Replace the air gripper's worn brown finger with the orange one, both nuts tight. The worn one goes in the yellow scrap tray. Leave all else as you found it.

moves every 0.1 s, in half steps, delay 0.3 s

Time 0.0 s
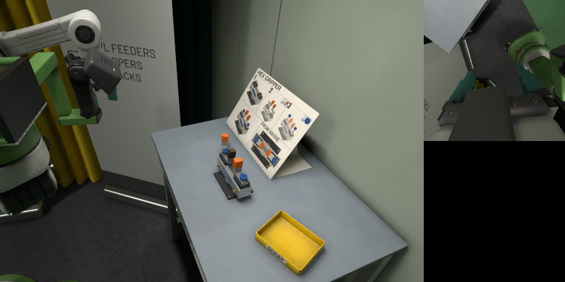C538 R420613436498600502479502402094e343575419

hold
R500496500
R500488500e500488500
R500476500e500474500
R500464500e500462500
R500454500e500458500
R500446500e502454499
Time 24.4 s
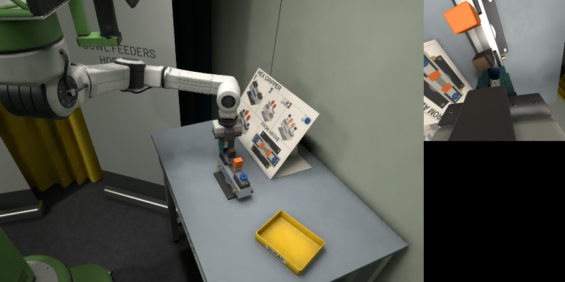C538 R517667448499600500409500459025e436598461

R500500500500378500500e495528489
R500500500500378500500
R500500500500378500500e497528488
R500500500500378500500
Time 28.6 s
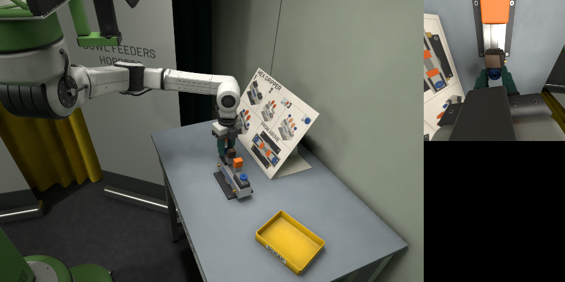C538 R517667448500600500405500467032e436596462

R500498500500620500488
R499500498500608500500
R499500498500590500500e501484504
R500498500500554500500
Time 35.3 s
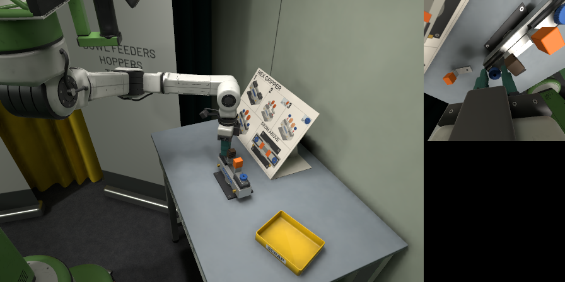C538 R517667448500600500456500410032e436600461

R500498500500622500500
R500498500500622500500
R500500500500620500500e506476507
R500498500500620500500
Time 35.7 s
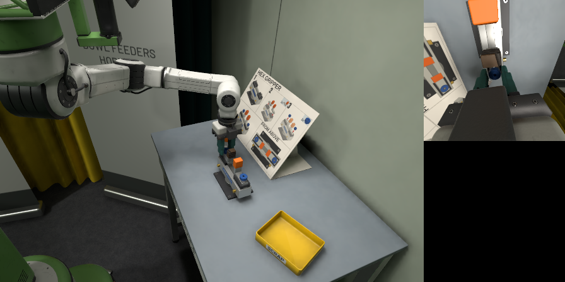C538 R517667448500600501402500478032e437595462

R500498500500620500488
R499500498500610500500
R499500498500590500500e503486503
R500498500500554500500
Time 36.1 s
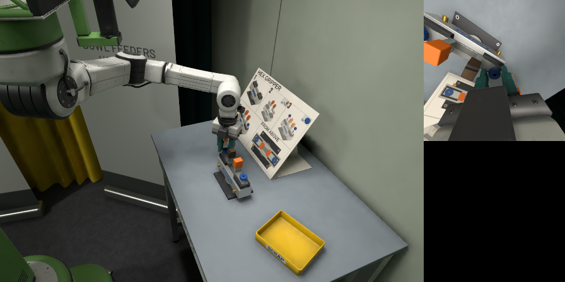C538 R517667448500600501421499562032e438591463

hold
hold
hold
R500500500498500501494
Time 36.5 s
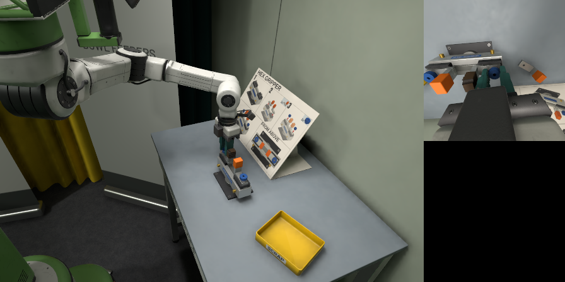C538 R517667448500600501455499589025e438589464

hold
hold
R498500501500452500500
R498500501500404500500e495512497
R498500501500382500500
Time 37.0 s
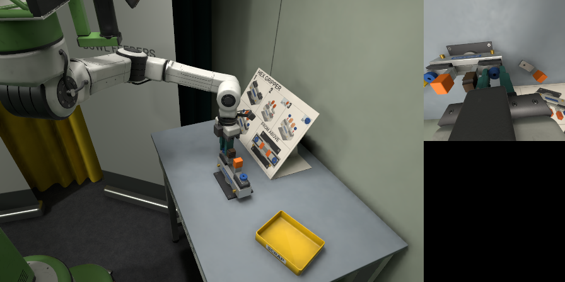C538 R517667448499600500455500589024e438589464

R500500500500378500500
R500500500500378500500e493520496
R500500500500378500500
R500500500500378500500e496518495
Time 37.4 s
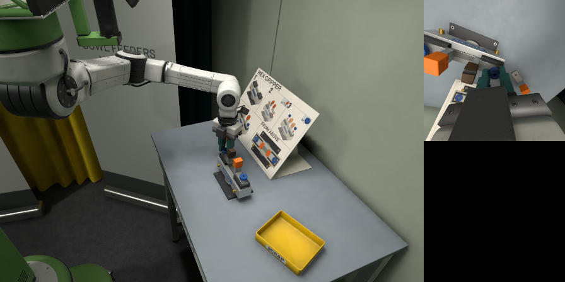C538 R517667448500600500409500541024e437593463

R500500500500378500500
R500500500500378500500
R500500500500378500500e496524493
R500500500500378500500
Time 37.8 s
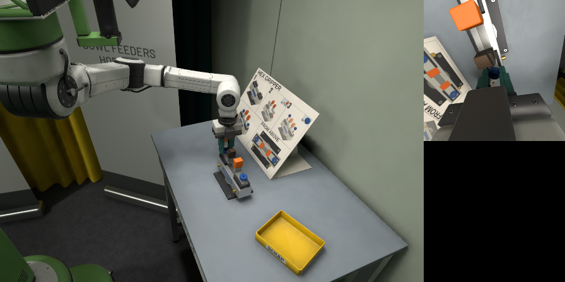C538 R517667448500600500411500455024e436597462

R500500500500380500500
R502500501500380500500e499528488
R502500501500378500500
R501500502500378500500
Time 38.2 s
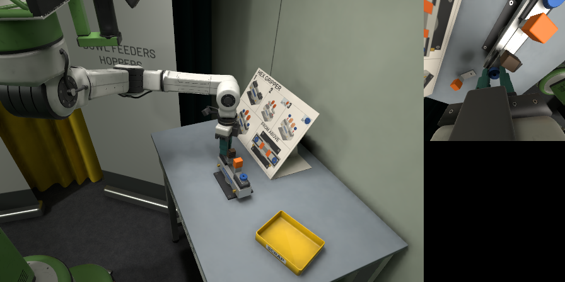C538 R517667448500600500480500402024e435603460

R501500502500378500500e496528487
R501500502500378500500
R501500502502378499500
R501500502502378499500e499532482
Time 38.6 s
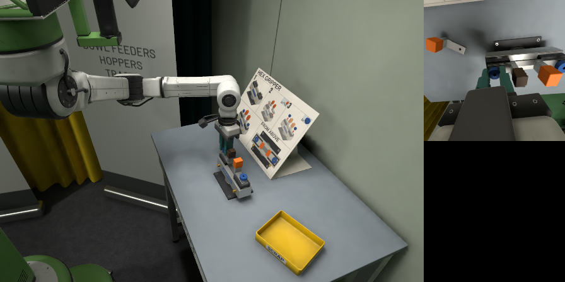C538 R517667448499600500564500423024e434609457

R501500502500378500500
R499500504500378500500
R499500502500378500500e501534477
R499500502502378499500
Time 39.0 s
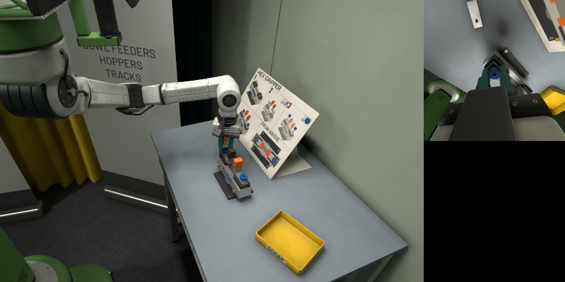C538 R517667448500600500600500501024e435616453

R499500502502384499500
R499498502501420502500e504520484
R499498502501460502500
R499498502500484500500
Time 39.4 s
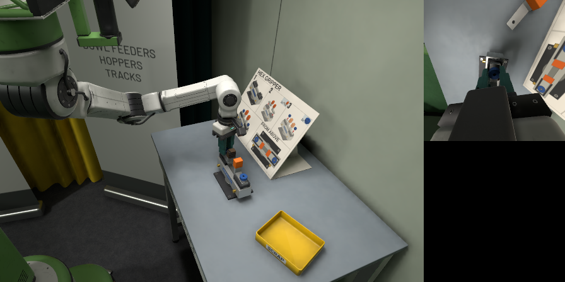C538 R517667448500600500562500579024e435624447

R499498502502496499500
hold
hold
R499492502
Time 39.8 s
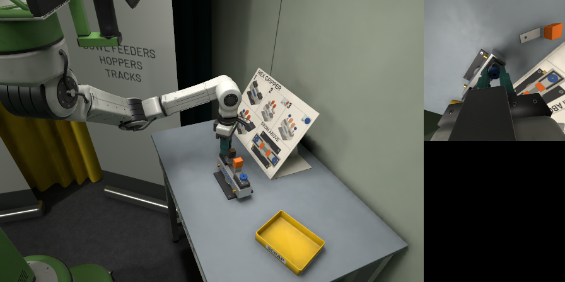C538 R517666448500600499536500593024e435625446

R499486502
R497480503500504500500
R495474504500510500500
R488472503500526500500e492474521
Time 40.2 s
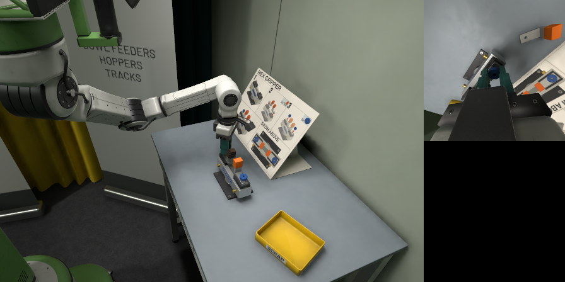C538 R517666448500600500536500593024e436625446

R480476504500546500500e478454538
R471484507500568500500e464440548
R461492509500584500500e458450540
R457496511498594501500e454466526
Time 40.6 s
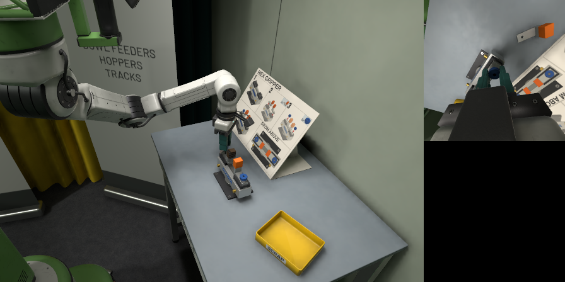C538 R515661449500600500548500588024e433619451

R455500511498598501500e454474520
R455508511500598500500e455478516
R455518511500596500500e455482511
R459538510500592500500e457492504
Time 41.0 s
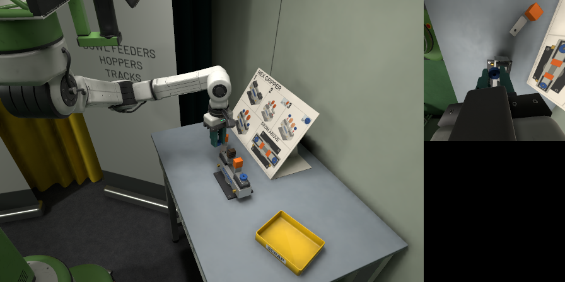C538 R507659451500600500591500542025e424611458

R464558511500584500500e462502499
R469576509500572500500e468516491
R473584508500558500500e476530482
R480580504500542500500
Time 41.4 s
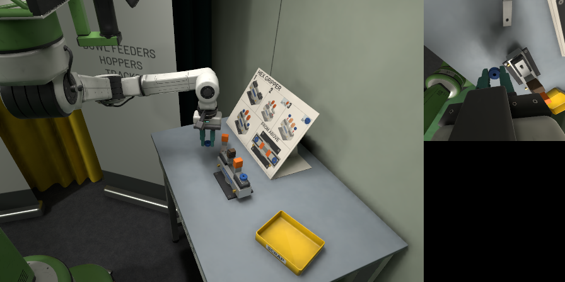C538 R498665453500600500597500475025e414609459

R488568501502526499500
R496552501
R498538501
R500520500500500500500
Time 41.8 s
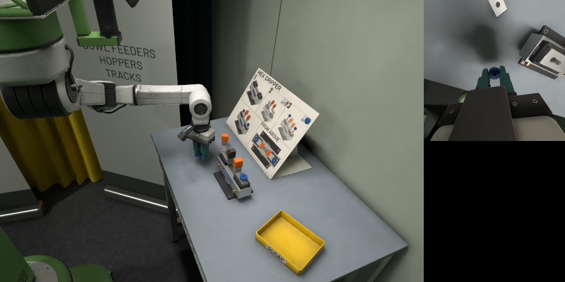C538 R493682455500600500580500440025e410615455

R500510500500500500513
hold
hold
hold
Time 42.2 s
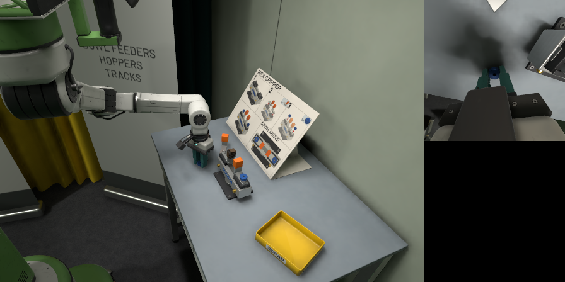C538 R493690455500600500579500438025e411617454

hold
hold
hold
hold
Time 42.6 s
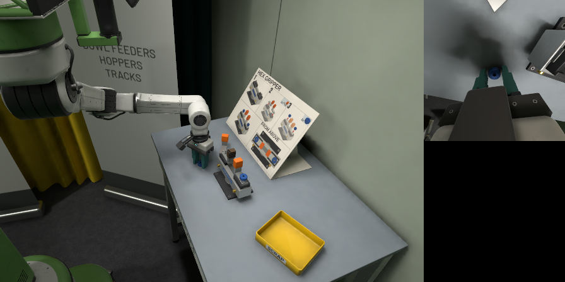C538 R493690455500600500579500438037e411617454

R500490500
R500480500
R503464497501504498500
R510450491503508495497
R522436481507514488500e494474516
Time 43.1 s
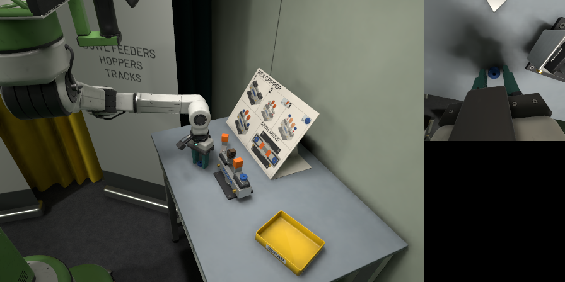C538 R493688455500600500579500438037e411617454

R535426471511522480500
R546420459515532473500
R557418452519536467500
R561420451523538466500
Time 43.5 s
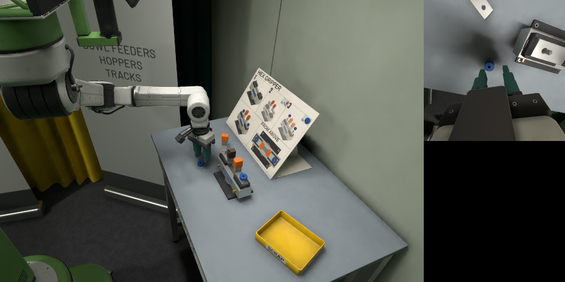C538 R497675451509599505571497430034e409612457

R561424451524536470500e515476514
R555442459524530474500
R549466469519524480500
R541498484512516486500
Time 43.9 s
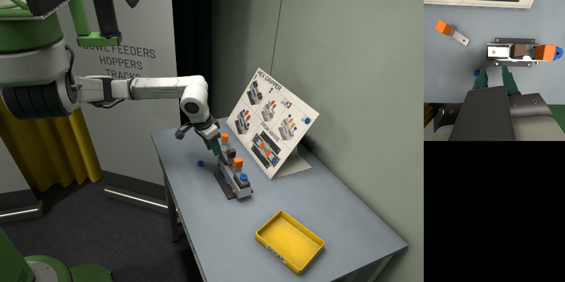C538 R509658441534593514549495413034e411608459

R535520498506508492500
R526532505
R518532505
R510522505
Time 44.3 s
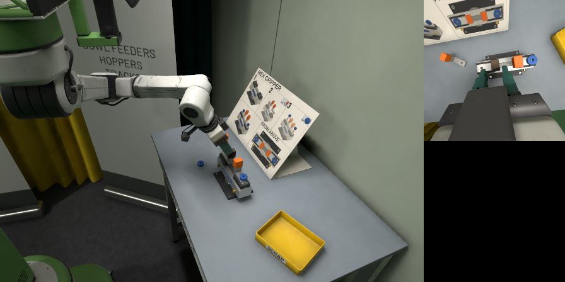C538 R519656437546587518537500407034e415608459

R505512503
R502504501
hold
hold
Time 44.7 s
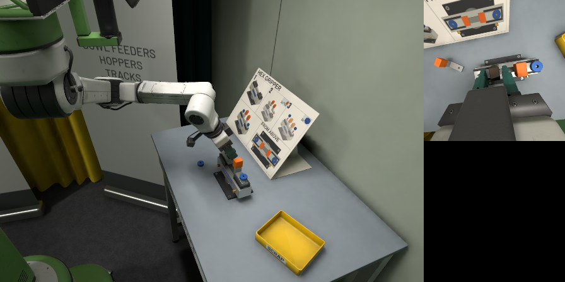C538 R522661438547587518537500407034e417610458

hold
R500500500
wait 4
R499500498502500499466
hold
hold
hold
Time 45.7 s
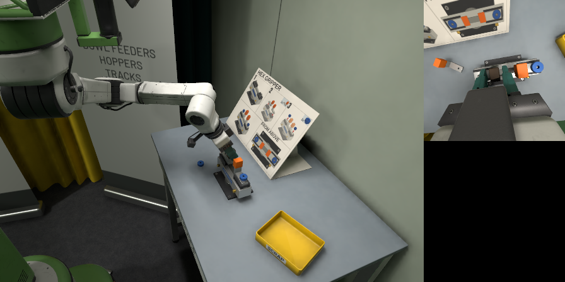C538 R522662438547587518537500407034e417611458

hold
hold
hold
R500494500
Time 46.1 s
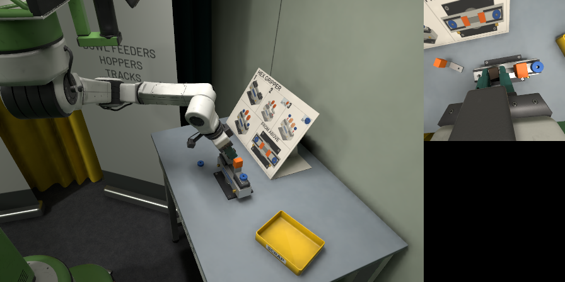C538 R522662438547586519537500407020e417611458

R500486500
R499474498
R499464498e505478511
R502454493e512472513
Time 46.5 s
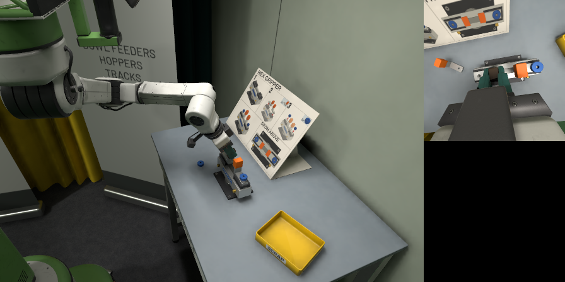C538 R522660438547586519537500407019e417610458

R507446488499502502500
R516440470
R526436455500504500500
R536438433500506500500
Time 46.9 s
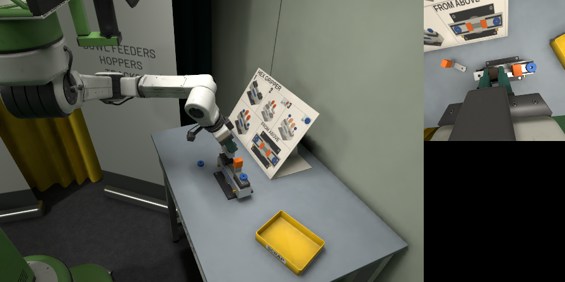C538 R522651436546587518536500407019e420605461

R543442419500506500500e591470496
R550456410500508500500e600474487
R555470402500508500500e604482478
R557484398500508500500e606492464
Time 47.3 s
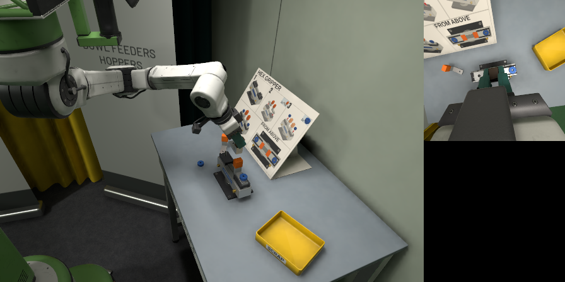C538 R529638423546587516533500406019e435599461

R559494395499510498500e601496455
R557502396499510498500e597496448
R555508398499508498500
R551520406500508500500
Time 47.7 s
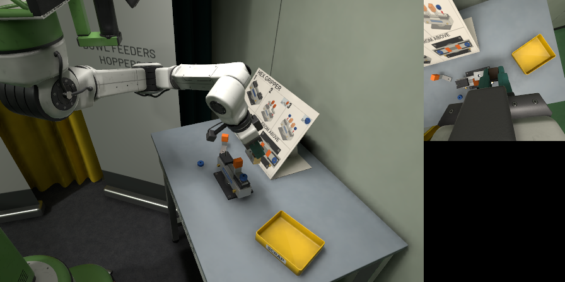C538 R542634402547587513527500404019e458597454

R546536415500508500500
R539556428499506498500
R534570438499504498500e534528452
R531578443499506498500
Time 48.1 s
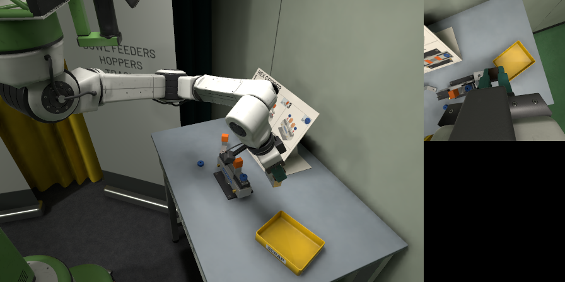C538 R553639382548587511521500402019e475599441

R530578447
R526574453500504500500
R521562458500504500500
R514544471
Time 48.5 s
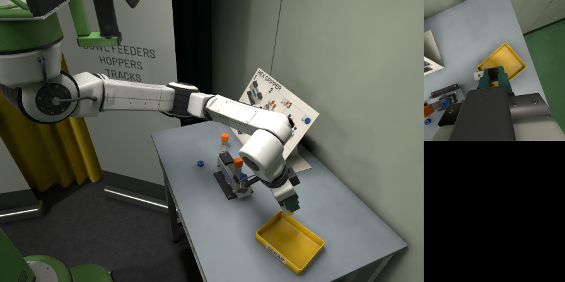C538 R560655369549587509518500402019e481606430

R509528483e508506483
R504512493
hold
R500498500500502500500
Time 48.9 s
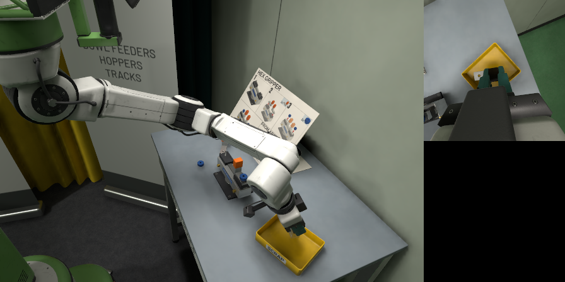C538 R563665362549587508516500401019e484610423

hold
hold
hold
hold
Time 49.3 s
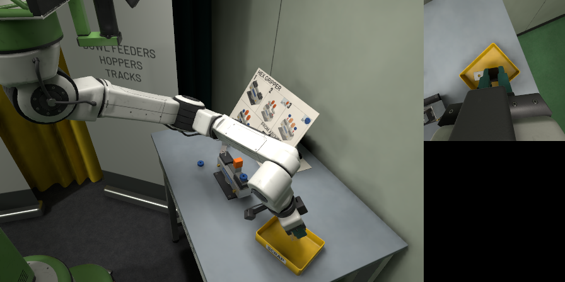C538 R564666362549587508515500401019e484610423

R498506501
R500514500
R500528500
R500540500
R498548501
R500546500
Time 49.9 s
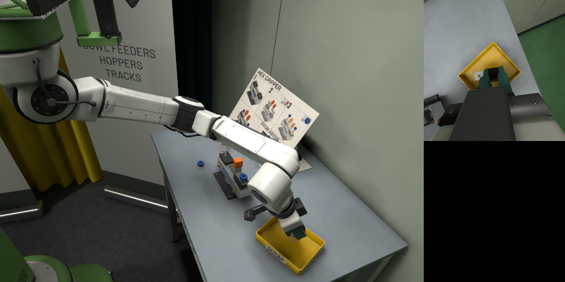C538 R564669362549587508515500401019e484611423

R500536500501498498500
R500524500e499506496
R498514501500500500500
R500506500501500502516
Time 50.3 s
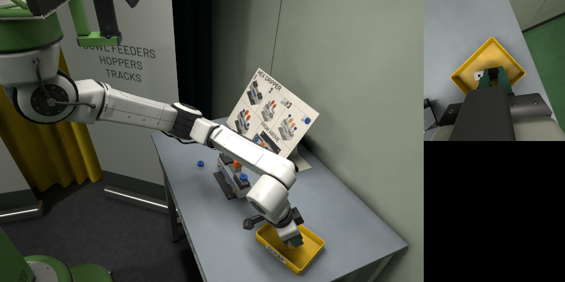C538 R564678362550586508516500401019e482616420

R499502498
hold
hold
hold
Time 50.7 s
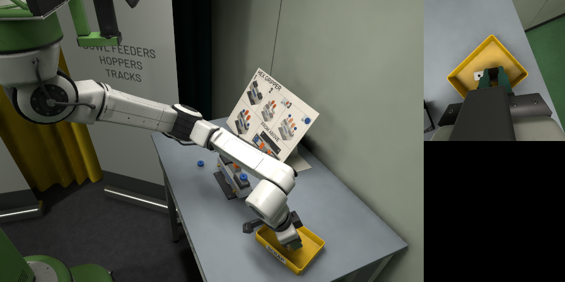C538 R564680362549586509516501401019e482616420

hold
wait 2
R498492499
R494482500
R489468499
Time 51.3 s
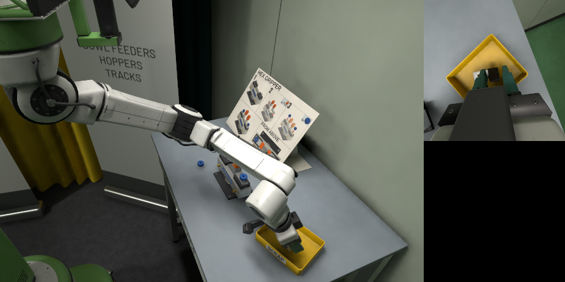C538 R564680362549587509516501401035e482616420

R485456500
R483444505498498501500
R477438515496496501509e494476529
R473436535497490503500e487474539
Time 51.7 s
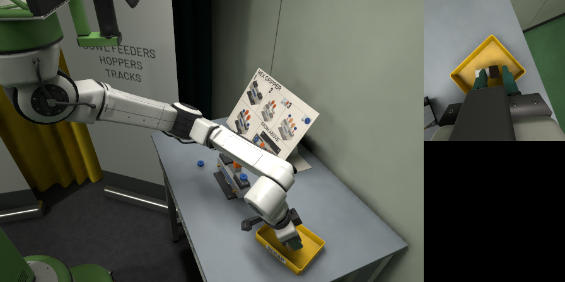C538 R562674361549587509516501401035e482614422

R471438559495484506500e476478547
R468442581493478506500e464482554
R466446598492474509500e455482559
R463456607490470509500e447486560
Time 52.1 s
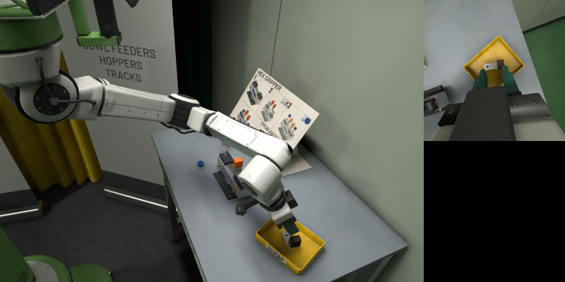C538 R556661369547588509523498403044e479610430

R462466611492470509500
R461480614492468509500
R461490616492466509500e436500544
R460496618494466508500e437498540
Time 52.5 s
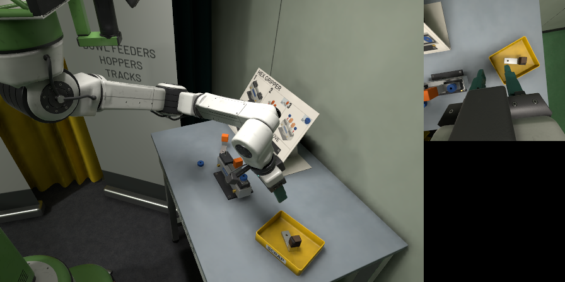C538 R549651391540591513543494410044e468607442

R460498618496466507500e437498535
R459500616494466508500e438498531
R460502618496466507500e443496525
R460502618498466507500e446496522
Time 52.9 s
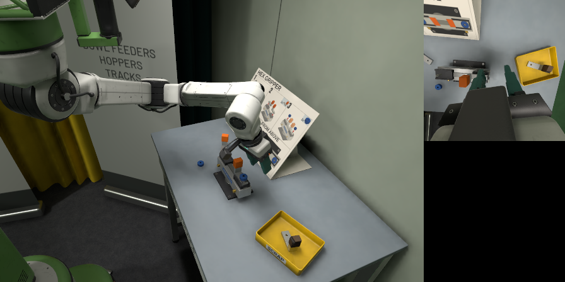C538 R540650416531594517564493423044e454607451

R461504614498468507500e451496519
R462512609498468507500e456498515
R463522607499468504500e462500511
R465532600501470504500
